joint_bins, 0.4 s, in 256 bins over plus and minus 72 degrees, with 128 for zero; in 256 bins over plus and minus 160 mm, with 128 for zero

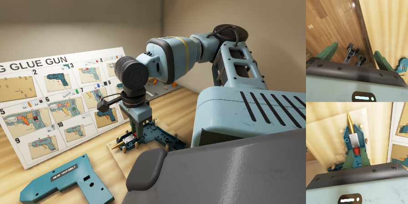R joints 33 109 11 138 107 -81 -9, 352 -354 45, 0 0 -100, 85 -52 0, 21. L joints 150 53 -83 112 -68 107 -92, 456 252 166, 0 0 -100, 41 -91 0, 110. Torso joints 230. Base. Head -70 34. Camera 197 -84 368, 28 -78 -55, -94 -34 0

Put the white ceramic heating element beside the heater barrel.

144 124 126 123 137 114 121 62 128 128 128 128 128 128 128 255 128 128 128 128 128 128
